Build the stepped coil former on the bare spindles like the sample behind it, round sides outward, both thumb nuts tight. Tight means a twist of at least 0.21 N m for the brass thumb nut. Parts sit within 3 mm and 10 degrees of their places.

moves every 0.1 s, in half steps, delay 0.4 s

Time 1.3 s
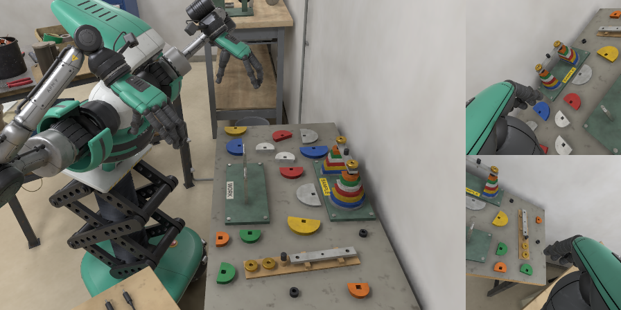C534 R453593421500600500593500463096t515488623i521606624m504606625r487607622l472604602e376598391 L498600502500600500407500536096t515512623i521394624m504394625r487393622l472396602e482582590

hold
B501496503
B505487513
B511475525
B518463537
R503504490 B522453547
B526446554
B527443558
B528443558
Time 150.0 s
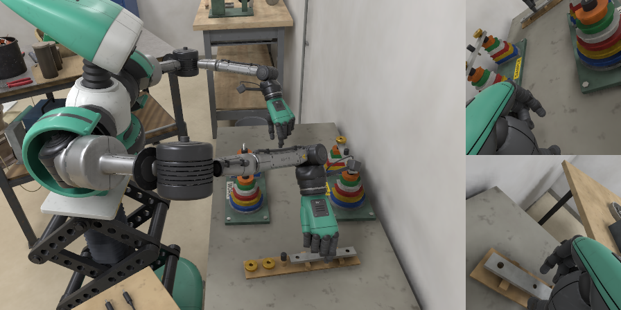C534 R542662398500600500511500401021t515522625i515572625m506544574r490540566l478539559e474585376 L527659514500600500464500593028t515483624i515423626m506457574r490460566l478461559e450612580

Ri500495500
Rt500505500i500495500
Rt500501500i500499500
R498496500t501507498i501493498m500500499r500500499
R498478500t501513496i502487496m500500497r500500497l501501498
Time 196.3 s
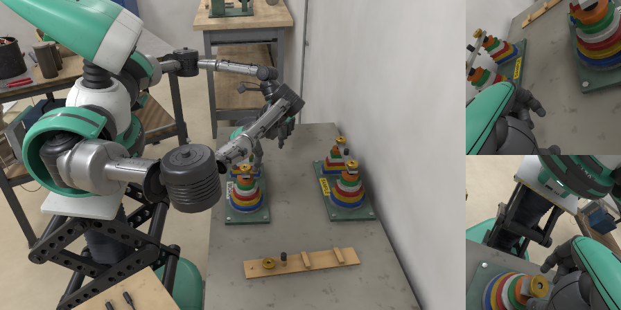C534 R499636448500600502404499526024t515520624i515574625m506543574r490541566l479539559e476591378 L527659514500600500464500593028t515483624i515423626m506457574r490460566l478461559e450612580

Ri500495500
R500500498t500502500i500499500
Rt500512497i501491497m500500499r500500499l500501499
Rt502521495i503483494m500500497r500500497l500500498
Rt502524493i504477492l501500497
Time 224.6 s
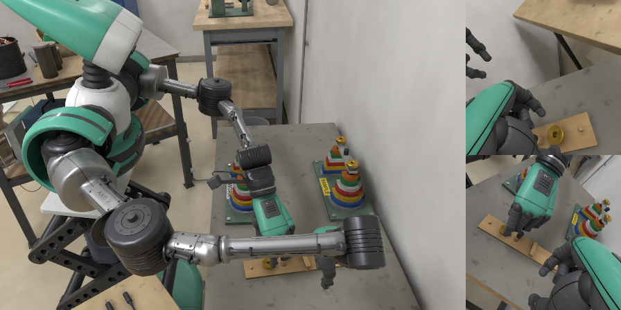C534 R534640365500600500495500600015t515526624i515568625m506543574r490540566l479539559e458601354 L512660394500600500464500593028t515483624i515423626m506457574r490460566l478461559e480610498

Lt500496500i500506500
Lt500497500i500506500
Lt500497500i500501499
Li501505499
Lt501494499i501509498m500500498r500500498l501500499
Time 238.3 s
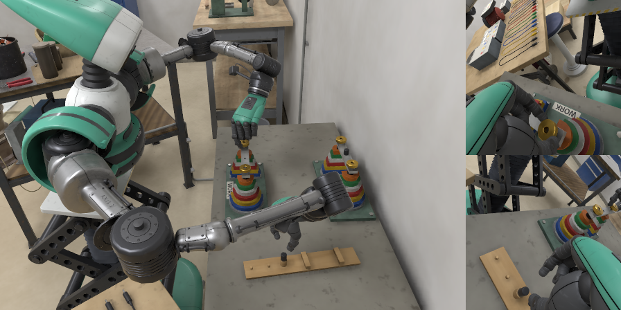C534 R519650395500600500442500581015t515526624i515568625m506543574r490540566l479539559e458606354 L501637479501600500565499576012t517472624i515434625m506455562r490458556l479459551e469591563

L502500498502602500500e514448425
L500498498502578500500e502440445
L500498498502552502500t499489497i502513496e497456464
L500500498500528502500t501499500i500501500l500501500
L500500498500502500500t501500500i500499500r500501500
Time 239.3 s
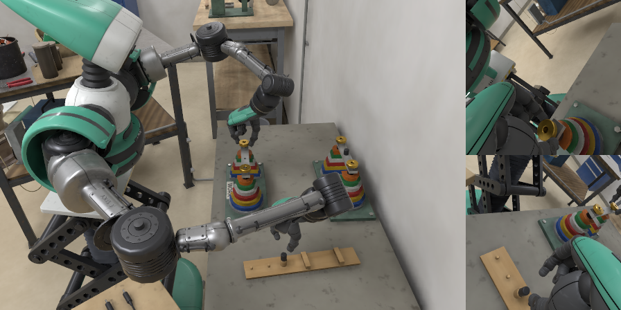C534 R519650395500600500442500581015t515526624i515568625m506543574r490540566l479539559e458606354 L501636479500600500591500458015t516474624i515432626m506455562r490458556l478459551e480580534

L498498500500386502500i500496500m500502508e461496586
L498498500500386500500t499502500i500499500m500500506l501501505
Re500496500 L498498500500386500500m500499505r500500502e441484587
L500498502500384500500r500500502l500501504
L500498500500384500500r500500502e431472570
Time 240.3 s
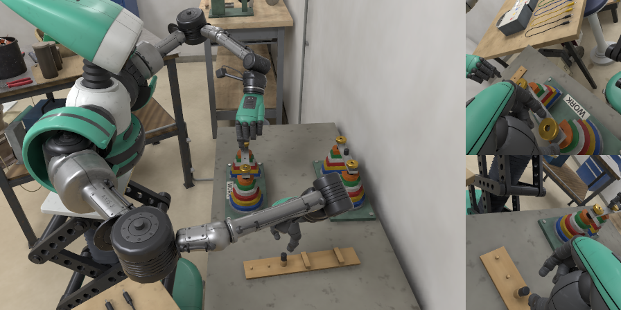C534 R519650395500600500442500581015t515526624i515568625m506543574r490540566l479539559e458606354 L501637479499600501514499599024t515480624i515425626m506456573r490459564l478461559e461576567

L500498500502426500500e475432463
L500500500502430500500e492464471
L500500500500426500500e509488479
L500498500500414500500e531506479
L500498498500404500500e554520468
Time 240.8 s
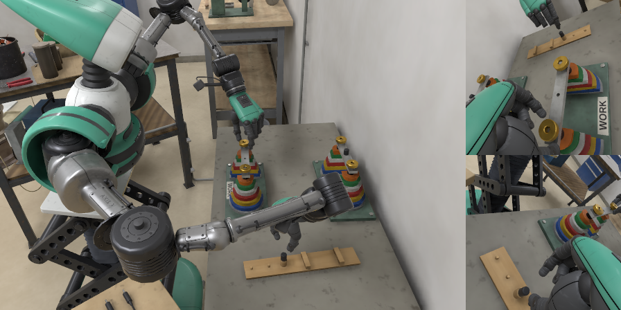C534 R519650395500600500442500581015t515526624i515568625m506543574r490540566l479539559e458605354 L501636479500600500438500579024t515480624i515425626m506457574r490459566l478461560e448559567

L502498498502394500500e565514447
L502500498502388500500t500498500i500504500
L500500498502386500500t500495500i500506500
L498500498502390500500i500506500e536478394
L498500500502408500500t500496500i500506500
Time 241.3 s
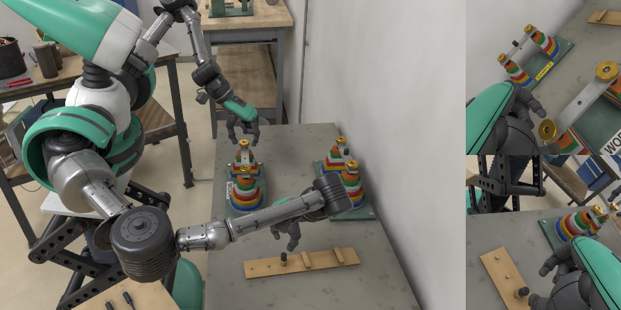C534 R519650395500600500442500581015t515526624i515568625m506543574r490540566l479539559e458605354 L501636479500600499401500515024t515480624i515425626m506457574r490459566l478461560e453556561

L498500500502432502500t500497500i500506500
L498500500500462502500t500497500i500506500
Lt500501500i500502499
Lt500493498i501510497m500500499r500500499l500500499
Lt502484496i503518494m500500497r500500497l501500497
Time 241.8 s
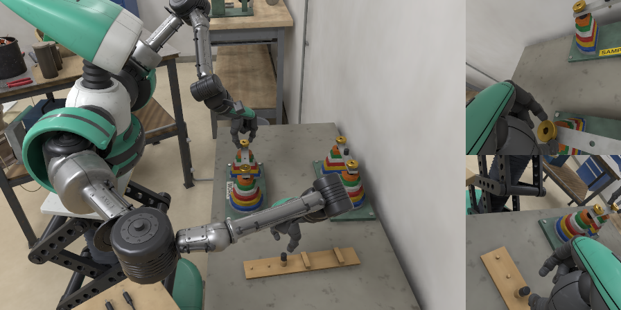C534 R519650395500600500442500581015t515526624i515568625m506543574r490540566l479539559e458606354 L501636478501600500427500431016t515476624i515432626m507457574r490459566l478461560e464553538

L498500500500504500500t502477493i504523492
L498500502500522500500t502479494m500500497r500500497
L498500502500548500500t501479494i503523492m500500497r500500497l501499497e485496538
L498500502500578500500m500500497
L498500502500600500500m500500497r500500497e469514595
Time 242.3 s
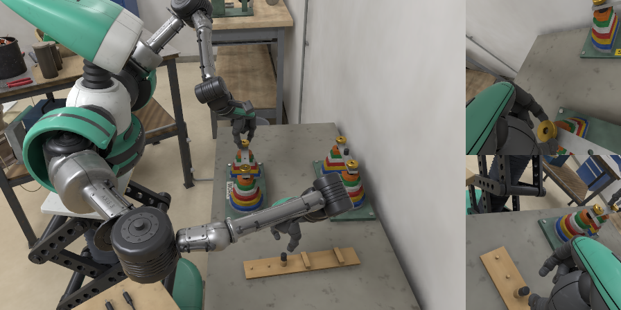C534 R519650395500600500442500581015t515526624i515568625m506543574r490540566l479539559e458606354 L501636478500600500435500424013t516474624i516435625m507456572r490459564l479461558e466554534

L496500503498612502500t501478493m500500497r500499497l500500498
L496500503498614502500e457544615
L498500502498612500500m500500497r500499497l500500498
L498500502498608498500e461554586
L499500504498600498500
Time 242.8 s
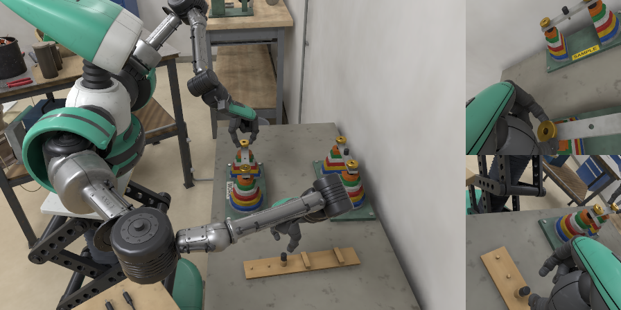C534 R519650395500600500442500581015t515526624i515568625m506543574r490540566l479539559e458606354 L501636478500600500406500465012t516474624i515436625m507456568r490459560l479460555e462555547

L501500504498592498500t499479494m500499498r499499499l500499499
L500500502498586500500
L502500502498586500500e513574524
L502500502498588500500e529594516
L503500504498594500500e538588497
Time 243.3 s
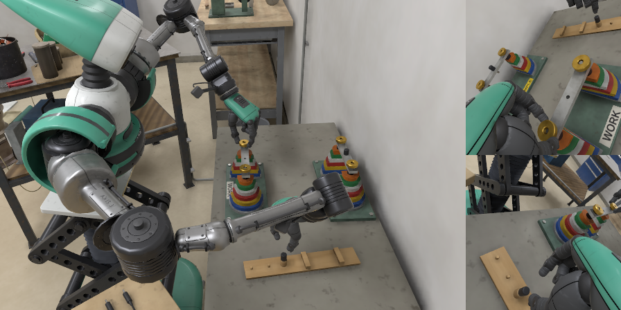C534 R519650395500600500442500581015t515526624i515568625m506543574r490540566l479539559e458605354 L501636478500600501423499563012t517473624i515435625m507456564r490458557l479460552e452567570

L503500504498604500500
L503500504498612500500
L504500501498616500500t498479493r500499499l500499499
L504500501498616502500e566516422
L504500499498616502500
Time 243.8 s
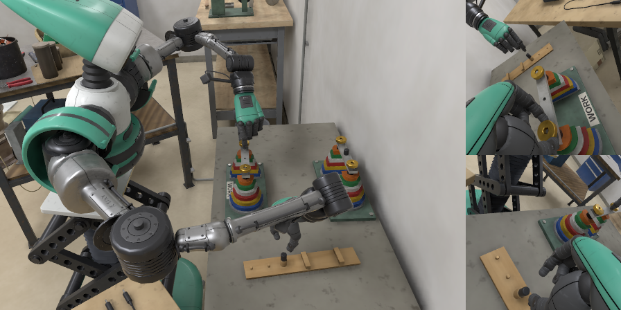C534 R519650395500600500442500581015t515526624i515568625m506543574r490540566l479539559e458606354 L501636479500600501491499600013t517473624i515435625m507455563r490458556l478459551e457585574

L504500499498614500500e554496410
L504500499500614500500e544486409
L502500498500616500500
L501500496500616500500e527476416
L501500496500602500500e512450430
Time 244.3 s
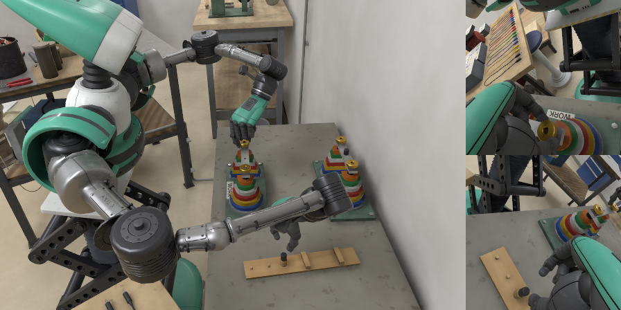C534 R519650395500600500442500581015t515526624i515568625m506543574r490540566l479539559e458606354 L500637479500600500581500559013t517473624i515435626m507455563r490457556l478458551e472592558

L499500496502576500500e501438447
L499500496502548500500t499489497i502512496e497456466
L499500496500526500500t500499500i500500501e497470478
L499500496500500500500t500501500i500499500e495478493
L498500498500470500500t500502500i500499500e493484509
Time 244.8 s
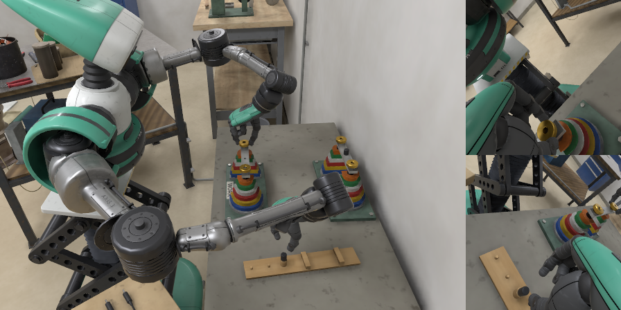C534 R519650395500600500442500581015t515526624i515568625m506543574r490540566l479539559e458606354 L501637479500600500595500469013t516473624i515435626m507455563r490457556l478458551e480586538

L498500498500438500500t499502500i500499499
L500500500500410500500t500502500i500498500
L502500502500394500500t499507500i500492500m500501504r500502504l500501503
L500498502500388500500t499505500i500493500m500502507e471500581
L500498500500386500500i500496499m500501509r500502507l501502506
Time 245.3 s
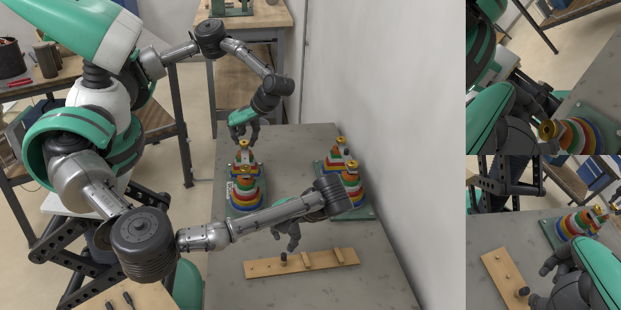C534 R519650395500600500442500581015t515526624i515568625m506543574r490540566l479539559e458605354 L501637479500600500593500462016t517475624i515433626m507455563r490457556l478458551e479578534

Re500500500 L498498500498384500500l501501503e450488588
L498500500498386500500m499499504r500500503
L500498500500386500500m499500502r500500502l500500502e434480580
L500498500500386500500m500500502r500500502e430468566
L500498500500386498500m500500501r500500502
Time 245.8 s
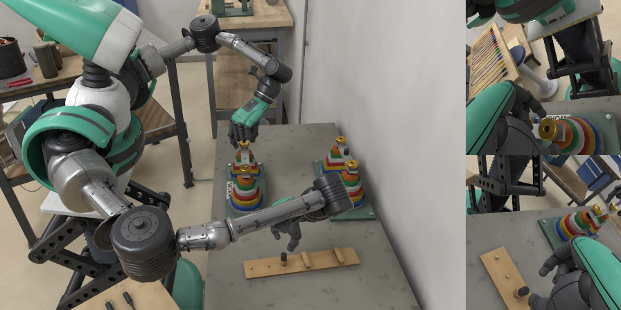C534 R519650395500600500442500581015t515526624i515568625m506543574r490540566l479539559e458605354 L501637479500600501581499559024t516481624i515426625m507457571r490459561l478460555e473579551

L498496500500392498500r500500502l500500502e435440527
L498496498498404498500
L500498498500412498500l501500501e448396463
L500500498500424500500l501501501
L500498502502434500500e460402429
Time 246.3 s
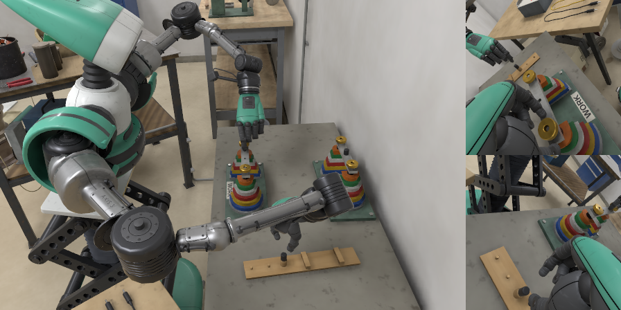C534 R519650395500600500442500581015t515526624i515568625m506543574r490540566l479539559e458606354 L501637479499600501492499600025t516481624i515426625m506457574r490459565l478460558e457572569

L498498502502438500500e474434441
L498500502500438500500e488462457
L500502500500430500500e506486473
L502498498500420500500e528506480
L502498498500410500500e547518477
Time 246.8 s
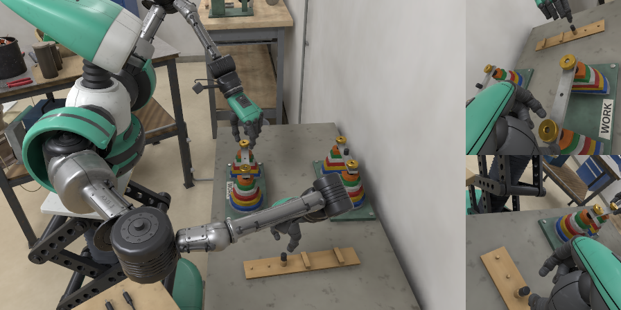C534 R519650395500600500442500581015t515526624i515568625m506543574r490540566l479539559e458605354 L501636479500600500430500571025t516481624i515426625m506457574r490459566l479461560e445549560

L500498498500398500500e568530464
L500500500502390500500e580538449
L500500500502386500500
L500500498502396500500t500496500i500503500
L497498496502420500500i500504500
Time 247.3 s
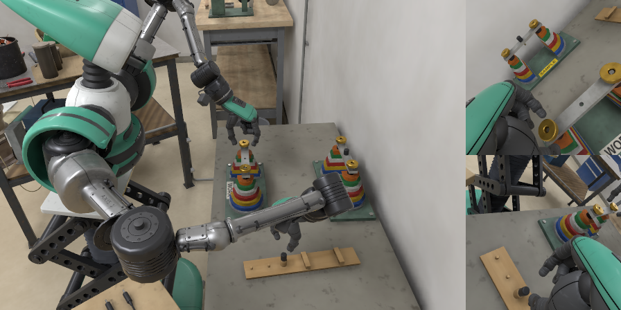C534 R519650395500600500442500581015t515526624i515568625m506543574r490540566l479539559e458605354 L501636479500600499400500509025t516481624i515426625m506457574r490459566l479461560e448545552

L496500499500446502500t500495500
L498500502500470502500t500496500i500504500
L498500502500496500500i500504500
L500500500500526500500t499497500
L500500500500556500500t499496500i499504500
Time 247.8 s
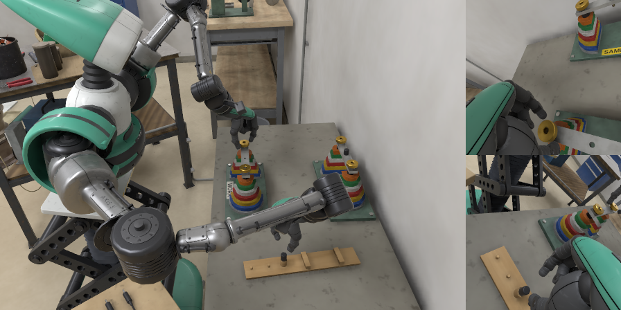C534 R519650395500600500442500581015t515526624i515568625m506543574r490540566l479539559e458606354 L501636478501600500425501434021t516479624i515428625m506457574r490459566l479461560e462550535

L500500500498584500500i500504500e478506576
L498500502498604502500t500501500i500504500
L498500502498614500500t500493499i501505499l500500499e475554625
L498500500498614500500t501485496i502514496m500500497r500500497l500500498
L498500500498610500500t501476492i503521492l501500497
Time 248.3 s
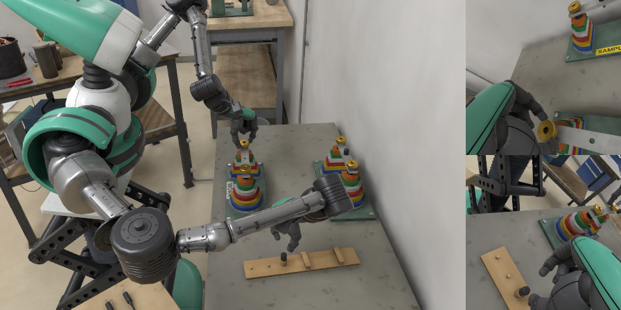C534 R519650395500600500442500581015t515526624i515568625m506543574r490540566l479539559e458606354 L501636478500600500421500439015t516475624i515432625m506457574r490459566l479461560e462550537

L500500500498606498500i503521493m500500497r500500497e465558582
L500498500498596498500t501477493i504522493m500500497r500500497l501499497
L500498500496588499500m500500497
L502498498496586501500i504522492m500500497r500500497l500500498e507576533
L502498498498588500500t500480493i502520493m500500497r500500497l500500498e523590521
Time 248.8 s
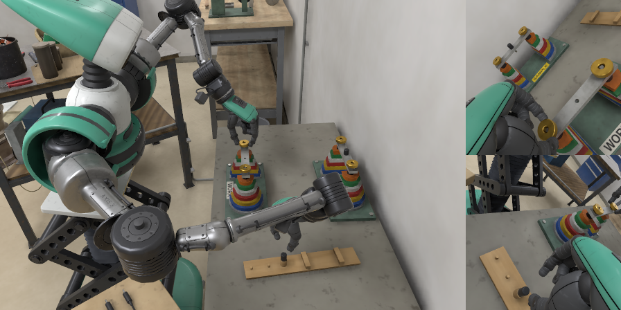C534 R519650395500600500442500581015t515526624i515568625m506543574r490540566l479539559e458605354 L501636479499600501408499538012t516472624i515434625m506457571r490459563l479461557e455562564

Re500502500 L502498500498590500500t501480494i502518494m500500497l500500498e531590508
L500498500498596500500t501477493i503520493m500500497r500499497l500499498
L500500500498602500500t501476492i504521493m500500497l500499498
L500500500498610498500t500477492m500499498
L500500500498614500500m500499498r500499499l500499499e563518433
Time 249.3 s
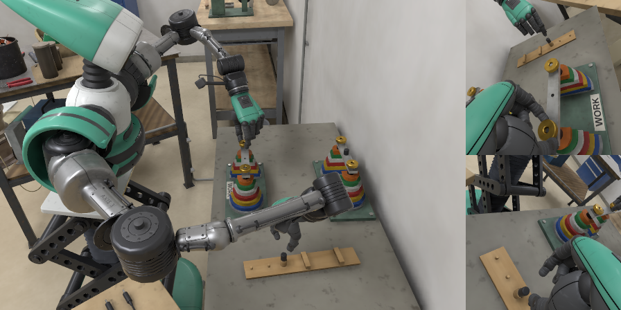C534 R519650395500600500442500581015t515526624i515568625m506543574r490540566l479539559e458606354 L501637479499600501463499593012t516473624i515435625m506456567r490460559l479460554e454579575

L500500500500616500500
L500498498500614500500
L498500498500614500500t500478493i502523492m500499500r499499499l500499499e554498408
L498500500502616498500e544482407
L498498500502616498500
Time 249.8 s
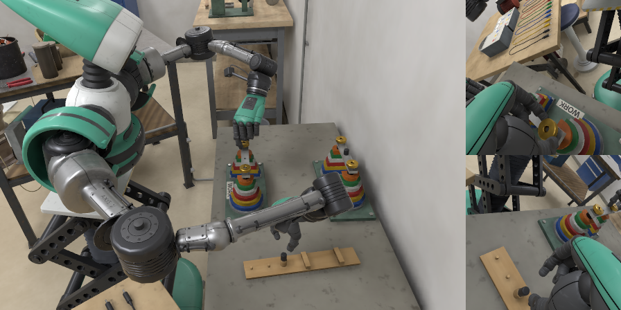C534 R519650395500600500442500581015t515526624i515568625m506543574r490540566l479539559e458606354 L501637479500600500554500584012t516472624i517434626m506456563r490458557l478459552e466591566

L500498498502614498500t500480494i503520493e525468416
L500500498504598499500t500491498i502509498e510444430
L498498500504576497500t499500500i500499500e501438447
L498498500504546499500t499501500i500499500
L500500502502520500500t499501500i500498500e498482486
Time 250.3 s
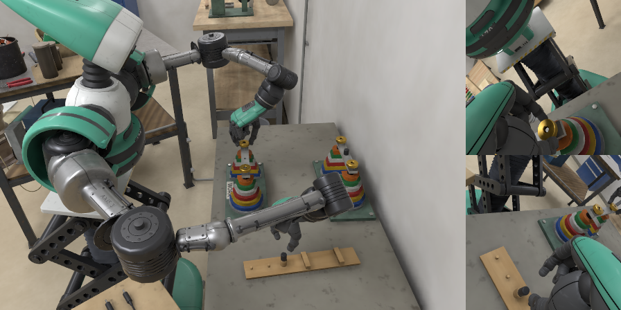C534 R519650395500600500442500581015t515526624i515568625m506543574r490540566l479539559e458605354 L501637479500600499600500498013t517472624i515434625m506455563r489457556l478458551e479590545

L500502502t499502500i500498500
L500498502502500498500t499503500i500496500
Lt499507500i500494500m500501505r500501504l500500503
Lt499505500m500502507l501502505
Lm500502507r501502507l501503506
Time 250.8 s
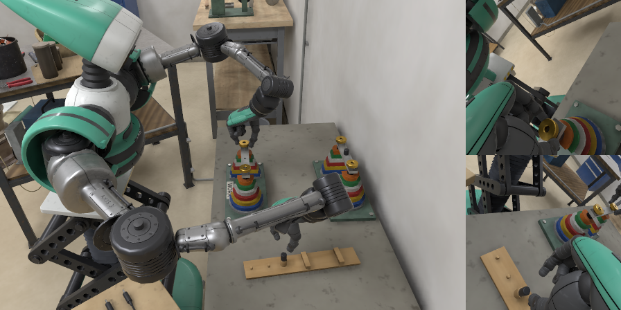C534 R519650395500600500442500581015t515526624i515568625m506543574r490540566l479539559e458605354 L501637479499600499588500453016t517475625i515432626m506455563r489457556l478458551e480581534

L500500500t499501500m500500506l501501503
L500500500500496500500m500500504r500500503l500500502
L500500500500476500500m500500503r500500502l500500502
L500498500500450500500m500500502r500500502
L502498500500420500500r500500502e491502540
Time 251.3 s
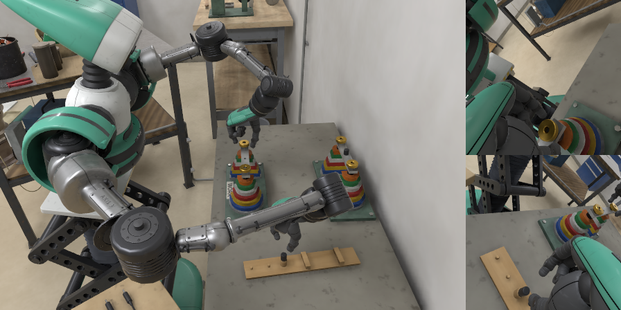C534 R519650395500600500442500581015t515526624i515568625m506543574r490540566l479539559e458606354 L501637479500600500588500453024t516480625i515426626m506457570r490459562l478460556e480580533

L502498502500398500500r500500502l500500501
L500498502500388500500e473498579
L498498500500386500500
L498498500500386500500e454490589
L500500500498386500500l501501501
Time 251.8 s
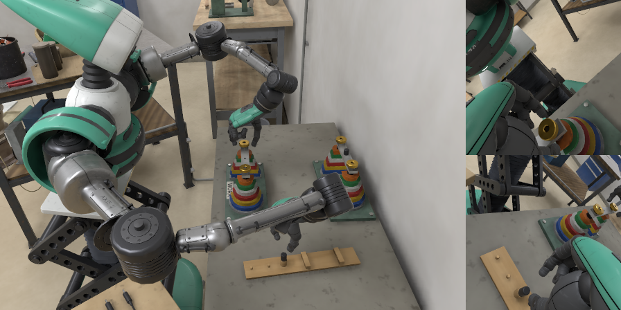C534 R519650395500600500442500581015t515526624i515568625m506543574r490540566l479539559e458606354 L501637479500600501599500484025t515481625i515425626m506457574r490460565l478460558e479581538

L500498500498386500500e437484583
L500498500500386500500
L498498500500386498500e429460558
L498498498500388498500
L498498498500400498500e443434514
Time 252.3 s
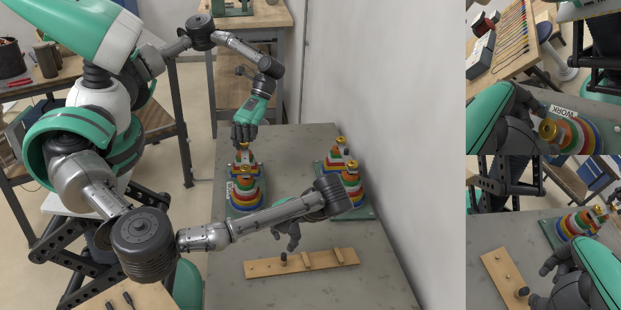C534 R519650395500600500442500581015t515526624i515568625m506543574r490540566l479539559e458606354 L501637479499600501557500582025t515481625i515425626m506456574r490460566l479461559e469580559

L498498498500412498500
L500498500500420500500
L500498500500424500500e470426462
L498500500500428500500e485452468
L498500500500428500500e505482477
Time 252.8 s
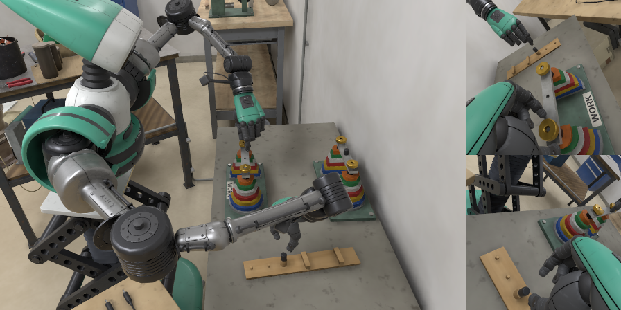C534 R519650395500600500442500581015t515526624i515568625m506543574r490540566l479539559e458606354 L501637479500600500466499594025t515481625i515425626m506456574r490460566l479461560e453569571

L500498500502420500500e526502480
L502498498502408500500e549518473
L502498498502396500500e564522455
L502498498500390498500
L500500500502386498500
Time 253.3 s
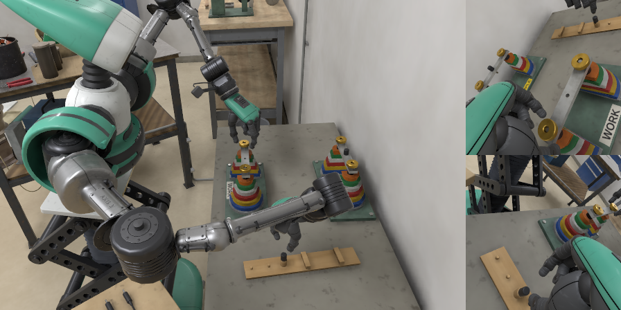C534 R519650395500600500442500581015t515526624i515568625m506543574r490540566l479539559e458606354 L501636479499600500419500559025t515481625i515425626m506456574r490460566l479461560e447554564

L498498498502386500500t500498500i500502500
L498500498502404502500t500494500i500506500e531486407
L498500500502430502500
L498500500500458502500t500495500i500506500
L498500500500478500500t500495500i500506500
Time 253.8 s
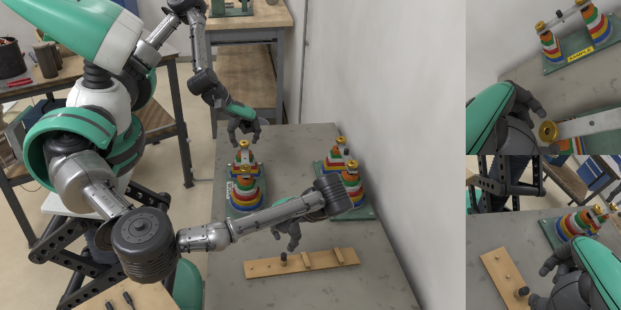C534 R519650395500600500442500581015t515526624i515568625m506543574r490540566l479539559e458606354 L501636479501600499408500462025t515481625i515425626m506456574r490460566l479461560e461555549

L500500500500506500500t500495500i500506500
L500500500500536500500t500498499i500503499
L500500502500568502500t501490497i502510497m500500499r500500498l500500499e481502555
L498500502500596502500t501481494i503518494m500500497r500500497l500500497
L498500500498610500500t501479494i503520494l501500497e464524606
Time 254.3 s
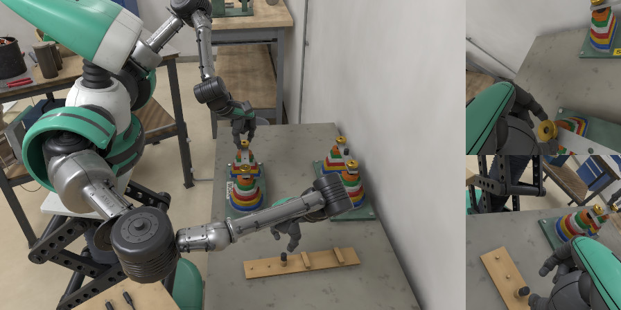C534 R519650395500600500442500581015t515526624i515568625m506543574r490540566l479539559e458606354 L501636478501600500434500425015t515475625i515433626m506456574r490460566l479461560e466553535

L498498500498614500500t501478493i503521493m500500497r500500497
L498498500498612500500t501478493m500500497r500500497l501499497e456548607
L500500500498608500500m500500497
L500498502496600499500i503522492m500500497r500500497
L500498502496592501500t500478493m500500497r500500497l500500498e477548552
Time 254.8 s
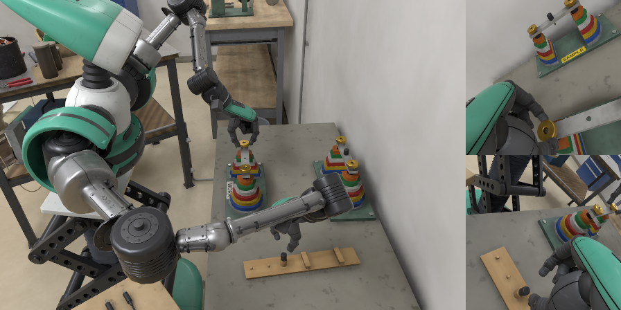C534 R519650395500600500442500581015t515526624i515568625m506543574r490540566l479539559e458606354 L501636478499600500401499489012t516473624i515435625m506456571r490460564l479461557e461556551

L502498500498588500500e497558535
L502498500498586500500m500500497r500499497l500500498e512578529
L502498502496586501500e523590519
L502498502496590501500e532584500
L502500502498598500500m500499498r499499499l500499499
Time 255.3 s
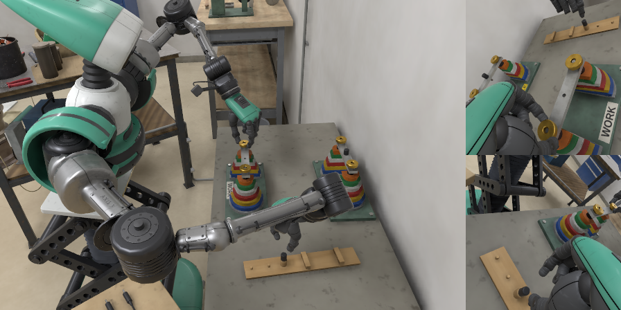C534 R519650395500600500442500581015t515526624i515568625m506543574r490540566l479539559e458606354 L501636478500600501430499571012t517473624i515435625m507456567r490460559l479460554e452569572

L502500502498606500500
L502498500498612502500e560520441
L502498500498614502500t499478493r500499499l500499499
L504498499498614500500
L502500500500614500500e558506411
